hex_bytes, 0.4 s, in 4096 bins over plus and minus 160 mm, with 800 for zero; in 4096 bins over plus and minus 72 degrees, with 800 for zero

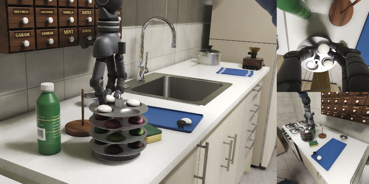R -78 240 864, 0 100 0, 39 0 92, 30, tips 0 -27 176, 15 26 178, -15 26 178. Camera 1307, 1 25 97, 100 -4 0

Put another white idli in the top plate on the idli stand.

81081A806800800801E61800800800800800800800800800
